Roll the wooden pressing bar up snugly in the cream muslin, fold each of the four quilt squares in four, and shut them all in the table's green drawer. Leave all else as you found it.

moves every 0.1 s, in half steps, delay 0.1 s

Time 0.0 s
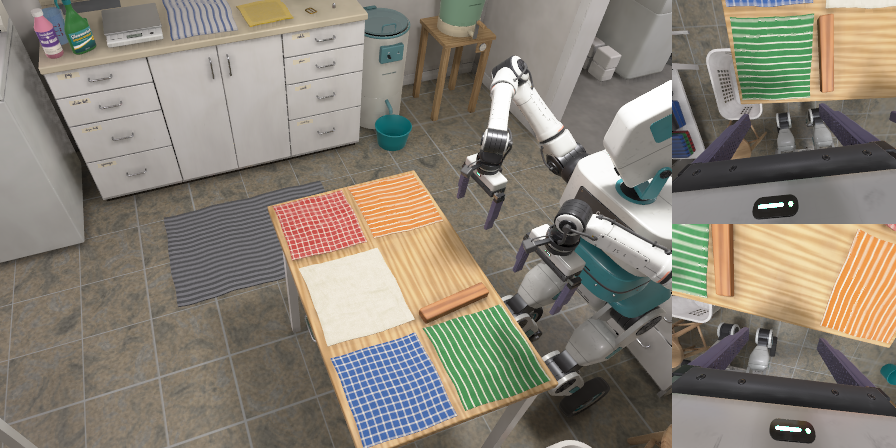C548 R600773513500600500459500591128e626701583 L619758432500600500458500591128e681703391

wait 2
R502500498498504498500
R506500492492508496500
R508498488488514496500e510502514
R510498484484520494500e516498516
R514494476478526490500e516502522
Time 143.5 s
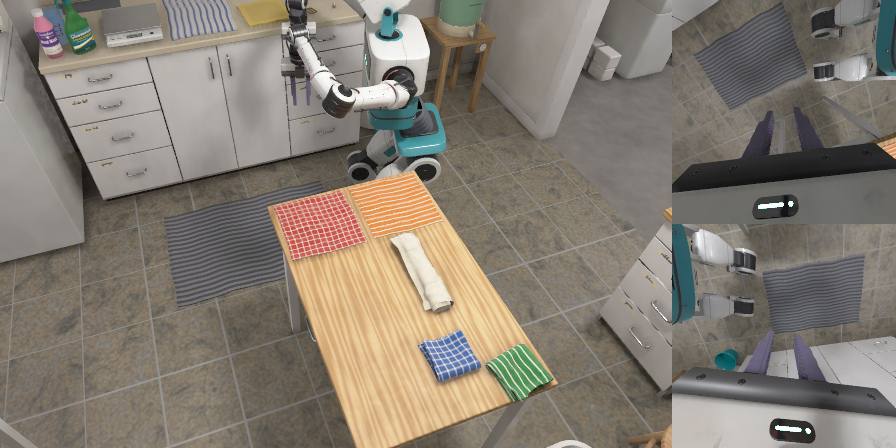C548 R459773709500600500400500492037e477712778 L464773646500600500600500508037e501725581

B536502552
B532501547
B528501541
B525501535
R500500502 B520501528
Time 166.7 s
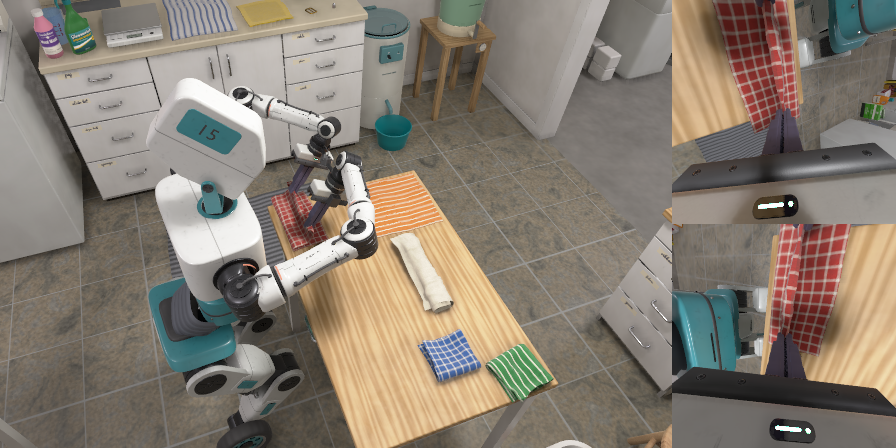C548 R474800522453587484582550528002e510737458 L460800563453587484418450472002e422737601

hold
R506508502498500502500 L504508502500500502500
R512516504498500506500 L508516504498500506500
R514522506498500508500 L512522506498500508500
R516524508498500508500 L512524506498500508500e524502488
R516524508498500506500 L512524508498500506500e524492486
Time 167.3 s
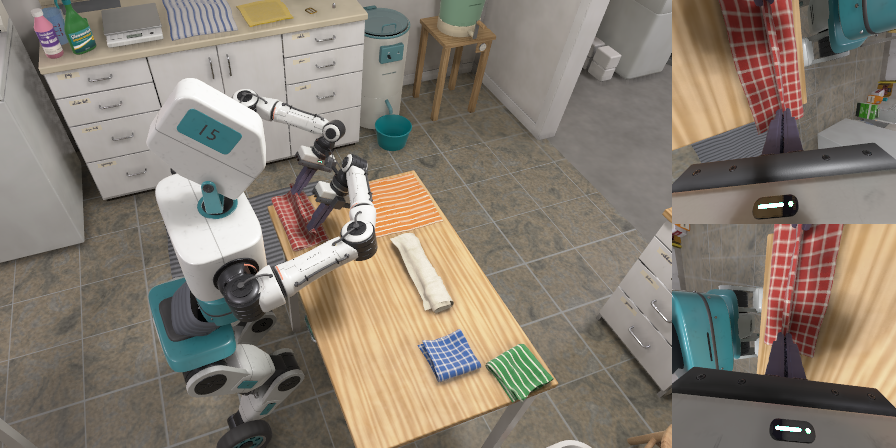C548 R477804523448584483579555527002e510742460 L462804564448584482421445473002e426739599

R514524508498500506500 L512524508498500506500
R512522506498500506500 L512520506498500506500
R512518506498500504500 L508518504
R508510502498500502500 L504510502
hold
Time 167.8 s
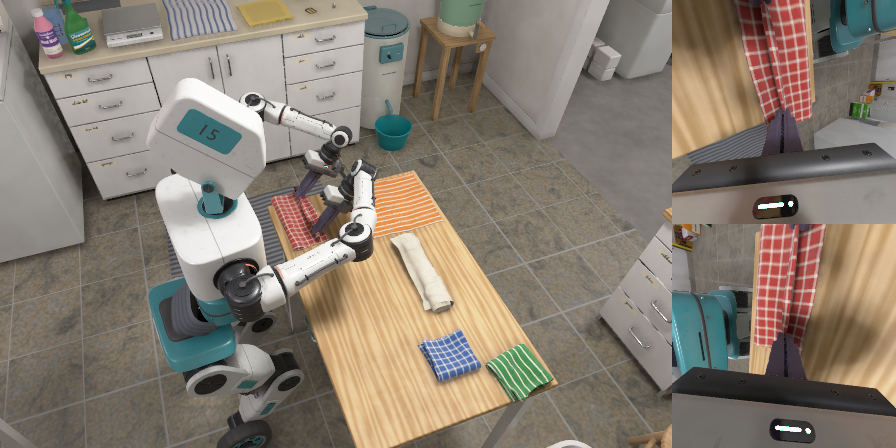C548 R480809525444581481577559526002e508747463 L465809565445581481423442474002e431740597

hold
L500500500500500502500
hold
hold
R502498502500500500510 L500498502500500500510
R502498502500500500514 L502498502500500498514
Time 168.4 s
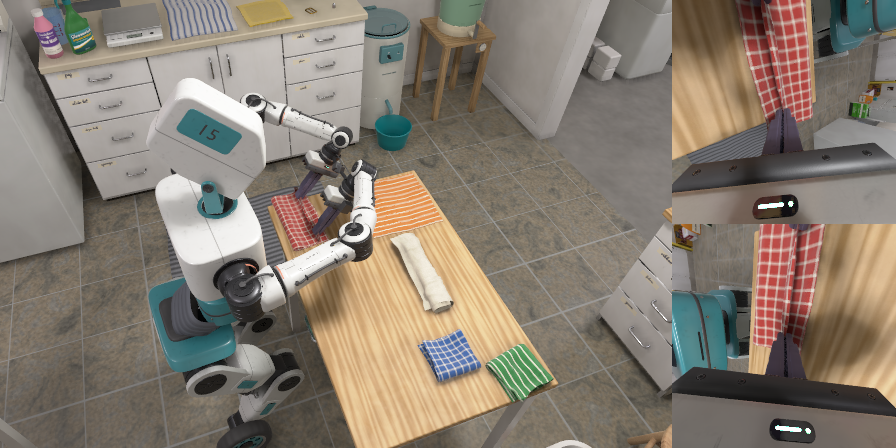C548 R480809525444581481577559526002e508747464 L465809565444581481424441474002e431740597

R502498502500500498500 L504498502
R504498502502500498516 L504498502500502498506
R506498502502500498500 L506498502502502498500
R508500502500500498500 L508500502502500498500
R512502504500500496500 L512502504502498496500
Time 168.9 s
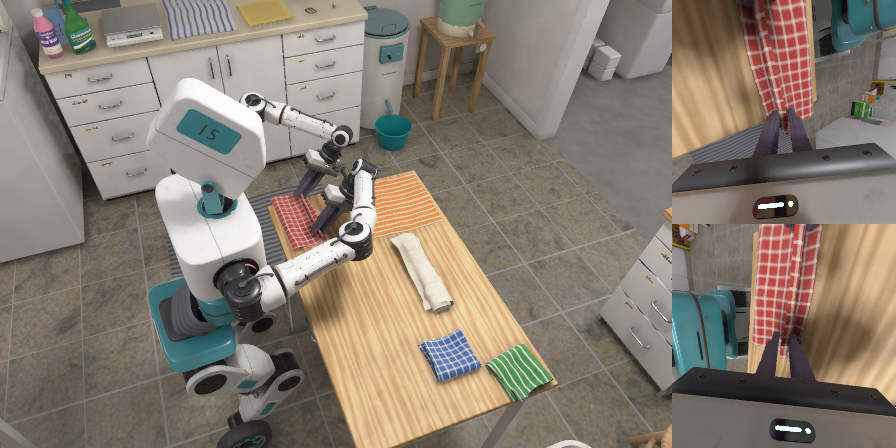C548 R482808525446582482578557527018e508746464 L466809566446582482422443474018e431740597

R516504506502500494500 L516504506502500494500
R518504506504500492500 L520504506502500492500
R520504506504500492500 L522504506502500492500
R522502506502500492500 L522502506502500492500
R522500508502500492500e496488502 L522500506502500492500
